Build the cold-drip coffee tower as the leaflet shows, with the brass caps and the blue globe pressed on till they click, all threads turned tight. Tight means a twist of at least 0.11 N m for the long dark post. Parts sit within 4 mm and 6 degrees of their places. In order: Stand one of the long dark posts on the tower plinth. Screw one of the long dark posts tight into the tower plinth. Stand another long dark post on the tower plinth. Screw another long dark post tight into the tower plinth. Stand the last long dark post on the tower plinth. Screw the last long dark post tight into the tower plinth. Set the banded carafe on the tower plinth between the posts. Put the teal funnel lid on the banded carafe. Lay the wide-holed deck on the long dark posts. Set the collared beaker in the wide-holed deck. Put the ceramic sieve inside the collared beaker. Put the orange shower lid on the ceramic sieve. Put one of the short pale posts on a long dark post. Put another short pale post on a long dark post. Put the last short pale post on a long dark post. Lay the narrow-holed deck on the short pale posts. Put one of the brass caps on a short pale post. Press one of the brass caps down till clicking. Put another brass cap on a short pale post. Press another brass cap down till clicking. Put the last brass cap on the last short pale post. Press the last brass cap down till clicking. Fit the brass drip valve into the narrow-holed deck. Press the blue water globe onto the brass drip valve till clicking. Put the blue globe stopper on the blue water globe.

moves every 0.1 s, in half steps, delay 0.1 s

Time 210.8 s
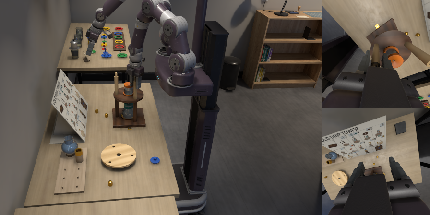C531 R403670681466594498494500600074e478575686 L472707651500600500419500559036e494587630

L502486499
L502466499
L502442499
L501424497
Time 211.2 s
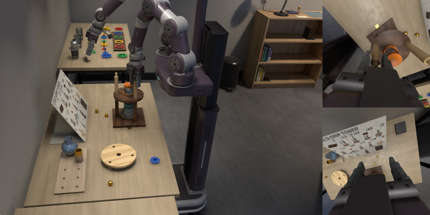C531 R402670681466594498494500600074e478575686 L472704652500600500420500559036e495585629

L493430483505488504500
L480454461512466514500
L469492437519448522500
L462530420524436523500
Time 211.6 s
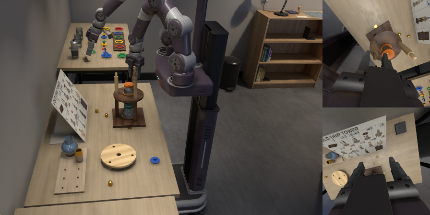C531 R403670681466594498494500600074e478575686 L470691648495600505413494549036e502576619

L459550411526428527500
L461556405526426529500e454534471
L463556401526432529534
R502498499 L465556400524434530500
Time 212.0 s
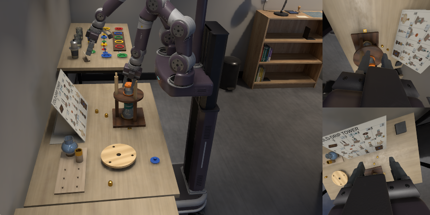C531 R403670681466594498494500600074e478574686 L461700630471595515404471498036e497579611

L468556398515438535500
L474554396501444538500
L480554390486450540500
L488554385475454537500
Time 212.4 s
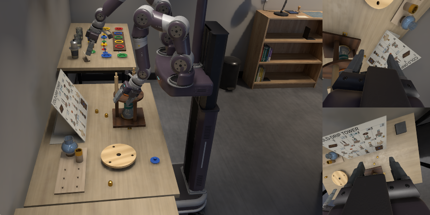C531 R402670681466594498494500600074e478574686 L453712608444583506425453454070e483596604

L499552384467456535500
L508552383459456530500
L517550383455454525500
L524548383451452523500
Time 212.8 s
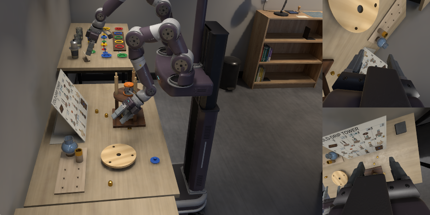C531 R402670681466594498494500600074e478574686 L452724583430564469457427447070e475621604

L529548388446450519500
L533552395446448514500
L530550422453454510500
L522546453463464507500
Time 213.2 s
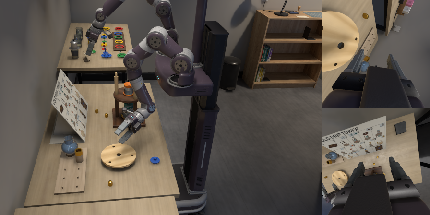C531 R402670681466594498494500600074e478574686 L457735559442534426484406469070e473649605

L515532478477480504500
L510514492492492502500
L504504500498498501500
hold
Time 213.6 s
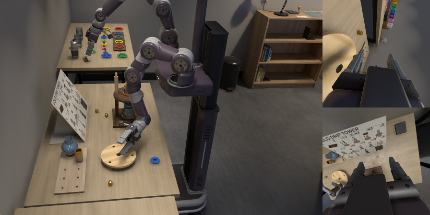C531 R402670681466594498494500600074e478574686 L460743552455517412492402485070e474665606

hold
B499496500
B495485500
B489471501
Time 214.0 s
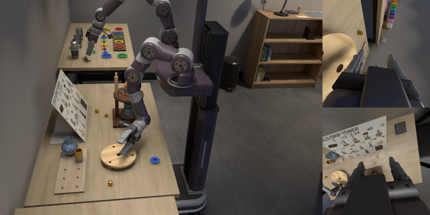C531 R402670681466594498494500600074e478574686 L460743552455517412492401485070e475665607

B485459501
B482451501
B482449501
B483454501
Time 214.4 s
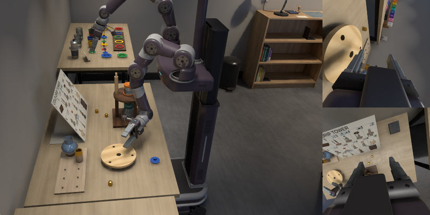C531 R406670698466594498494500600074e482574703 L464743570456517412492401485070e478665624

B487464501
B492477501
hold
hold
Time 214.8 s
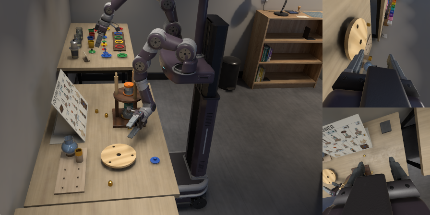C531 R409670715466594497494501600074e485574720 L468742586456517412492401485070e482665640

hold
hold
hold
hold
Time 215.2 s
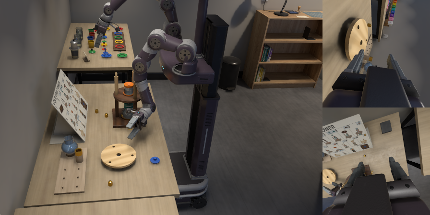C531 R409670714466594498493500600074e485574720 L467743586456517412492402484070e482665640

hold
hold
L499514498
L499526498
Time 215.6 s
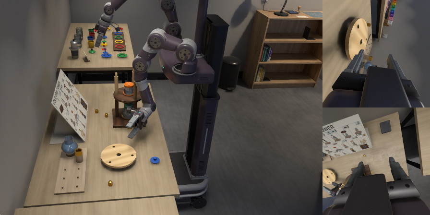C531 R409670715466594497494500600074e485574720 L468743587456517412492401485070e482665640

L500528500
L501522502
L503512501
hold
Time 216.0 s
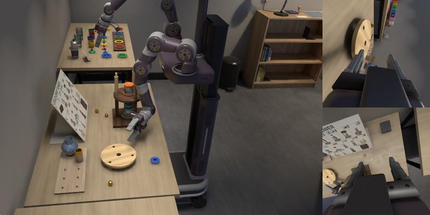C531 R409670715466594497494500600074e485574720 L467749586456517412492401485070e483671640

hold
hold
L499522503
L497544506
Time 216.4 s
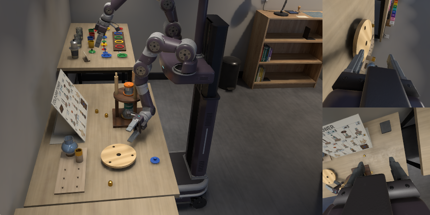C531 R409670715466594497494500600074e485574720 L467750586456517412492401485070e483671640

L496548505501500502500
L494542497
L490528487
L488512479
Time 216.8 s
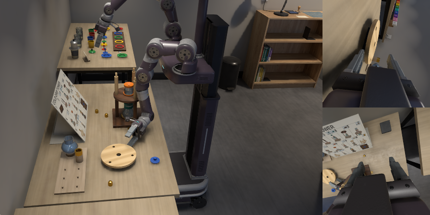C531 R409670715466594497494500600074e485574720 L466760586456517412493401485070e486681640

L490504478
L495502482
L497500490
L499498498500500500460
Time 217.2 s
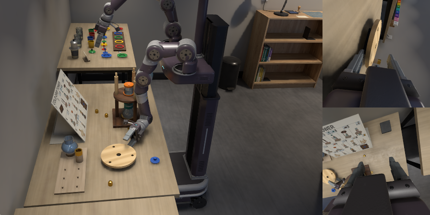C531 R409670714466594497494500600074e485574720 L464761582456517412493401485070e486682634

L501498502500500500460
L501498502500500500460
L502498499500500500466
hold
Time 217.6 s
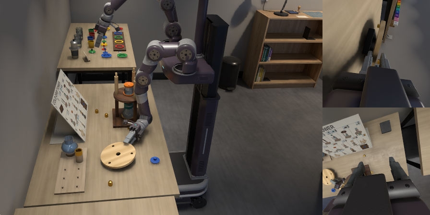C531 R409670715466594497494500600074e485574720 L463761582456517412493401485013e486682634

hold
hold
hold
L500470500
L501438502
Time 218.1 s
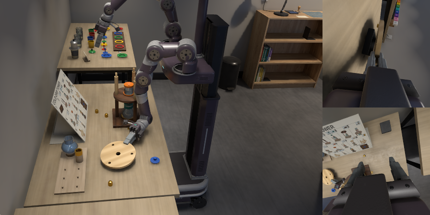C531 R409670715466594497494500600074e485574720 L463761582456516412493401485011e486683634

L501408502
L500392504498504501500
L493386513497526502500
L487392521493550504500
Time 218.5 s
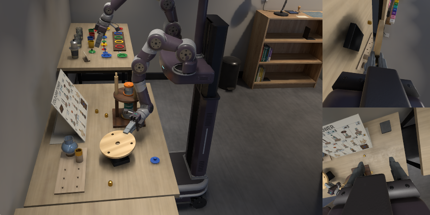C531 R409670715466594498494500600074e485574720 L463740583452519414491402483011e481664635

L485410527494562506500
L485428531497564506500
L487436535498564505500
L487436539499564507500
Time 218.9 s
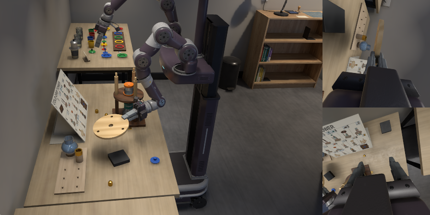C531 R409670714466594497494500600074e485574720 L459723590418516445487401491011e483650620

L489434543499564510500
L490430544499566510500
L491420558500578512500
L493410570500592512500
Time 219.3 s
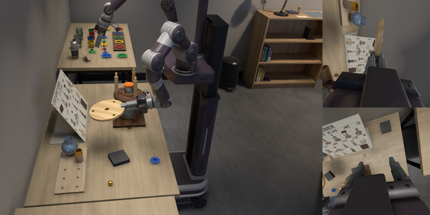C531 R409670714466594497494500600074e485574720 L456709599401513493487401497011e497639590

L498408579500600512500
L504412580500602512500
L506418581502604508500
L508424585504604507500
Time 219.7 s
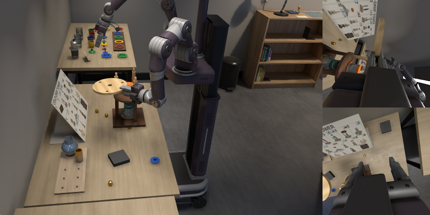C531 R409670714466594498494500600074e485574720 L455690616423507563494400504011e504620581

L509436589506602506500
L509452594507602505500
L508476592508598502500
L505500587507590501500
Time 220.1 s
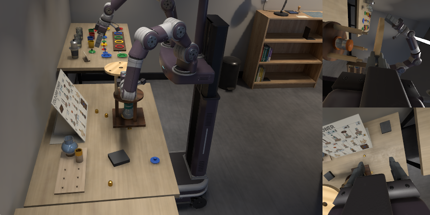C531 R409670714466594498494500600074e485574720 L456679636490503599499400503011e488613591

L503520567504562500500
L502530540503528501500
L503520517
L504506503
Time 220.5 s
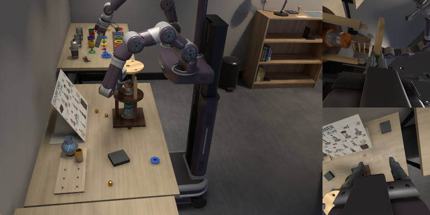C531 R409670715466594497494500600074e485574720 L456684649529500596500400500011e473624604

L503500498
hold
L501498502502500499500
hold
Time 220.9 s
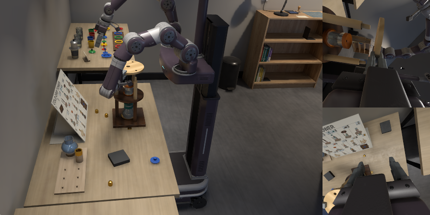C531 R409670714466594498494500600074e485574720 L456684649529500596500400500011e473625604

L502498499502502499500
L500504496503508501500
L496508493503510501500
L496508493500508500500
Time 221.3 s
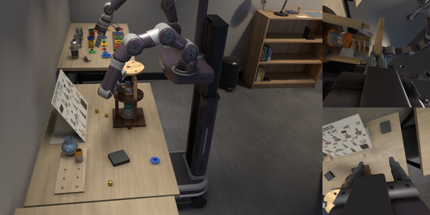C531 R409670714466594498494500600074e485574720 L456685648533500595500400499011e472626604

L500506496500508500500
L502508499
L501510502
L503508501
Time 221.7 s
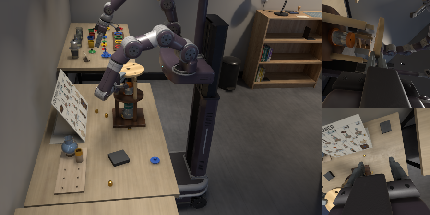C531 R409670714466594498494500600074e485574720 L455687647537500593500400500011e470630605

L503508501
L503508501
L503506501
L503506501
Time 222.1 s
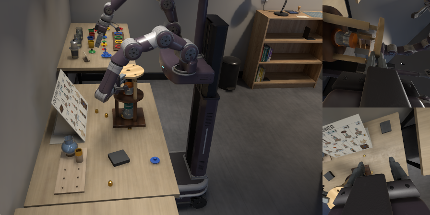C531 R409670714466594498494500600074e485574720 L455690647537500593500400500011e470632605

L503512501
L501518502
L501522502
L503520501
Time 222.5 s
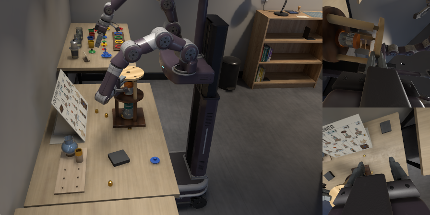C531 R409670714466594498494500600074e485574720 L455693647537500593500400500011e470635604

L503514501
L503506501
hold
hold
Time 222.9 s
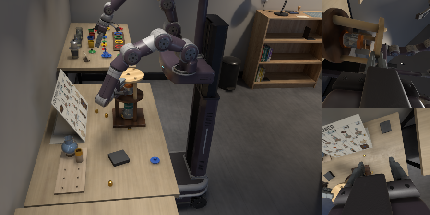C531 R409670714466594498494500600074e485574720 L455696647537499593500400499011e469639604

L502500499500500500523
hold
L503498501
hold
R503500501500500500470 L502498499
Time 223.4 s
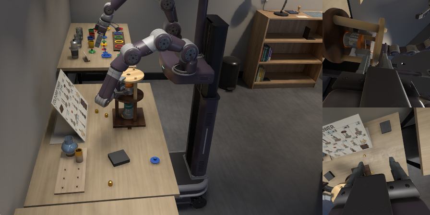C531 R409670714466594498494500600074e485574720 L455696647537499593500400499034e469639604

R501520490500496500500 L496498484
R501546477500490500500 L489498467500498500500
R500572463501484497500 L482500464498482505500
R500588454501482497500 L480500472499460514500e532478464
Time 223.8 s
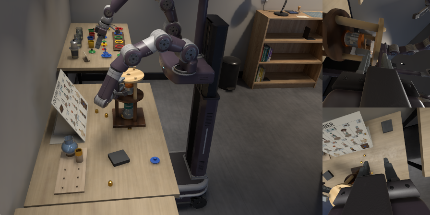C531 R409675712466594496490500600044e482576719 L454696644536500593500400499034e470640602

R499594450499480498500 L480498481497436527500
R504596450499480498500 L479496487491418537500
R503596452500480500500 L478496485482412542500
R500596452500480500500 L478498480473412542500
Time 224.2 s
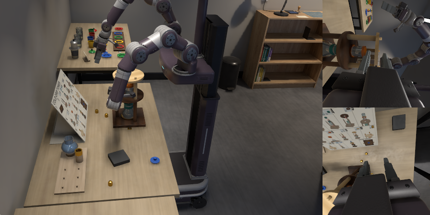C531 R409696701470595492476500597044e471588714 L449696638491505599518402507034e479631594

R499598450501480497500 L477498476463414541500
R498598451501480497500 L479498471457418538500
R499598453500480500500 L482498464445424533500
R500598452500480500500 L486500459431432525500
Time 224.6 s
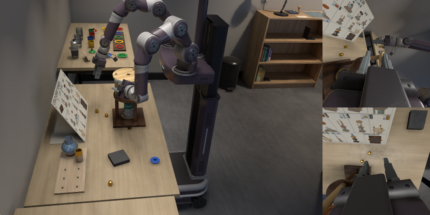C531 R409718691473596489462500592044e461604707 L444696633430515570530417547034e491619596

R501598456500480500500 L492502457418444509500
R501600461501478497500 L494502453410454491500
R500600468501480497500 L497504454413470466500
R498596476500482500500 L501504453421482445500
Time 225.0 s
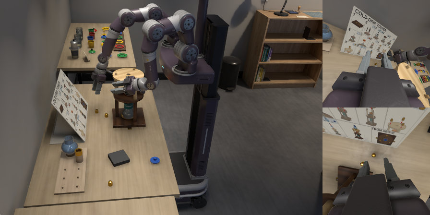C531 R409737682476596487450500587044e456625701 L442697624409532525509454589034e496608612

R499578487500484500500 L506504458450492427500
R502556492500488500500 L509504463481494412500
R501530497 L512498468502490409500
R500510500 L513494470513484417500
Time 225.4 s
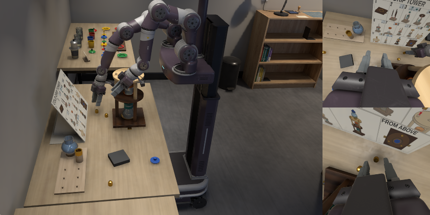C531 R409758678480597484438500579044e455643699 L444699613439579492489502599034e501588622

L511490475518482426500
L509490475514486439500
L505492484509492458500
L501494493503496480500
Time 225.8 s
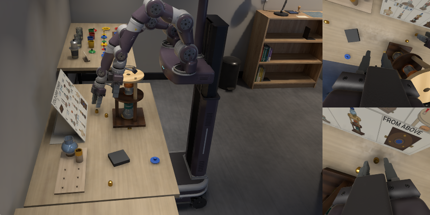C531 R408759678480597484438500579044e455644699 L447698608491600499479499598034e494585618

R503498501 L499496498
hold
hold
L500498500500500500500
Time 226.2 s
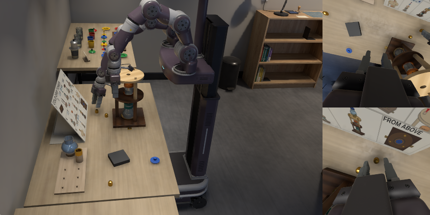C531 R409759678480597484438500579044e455644699 L447698607500600501477499597034e491587617

hold
R501498502
R499498503 L501498502
hold
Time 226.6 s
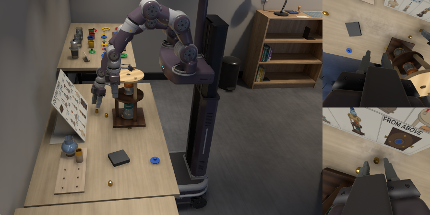C531 R408759678480597484438500579044e455644699 L447698607500600501477499597034e491587617

hold
R506518499
R509538495
R506542499
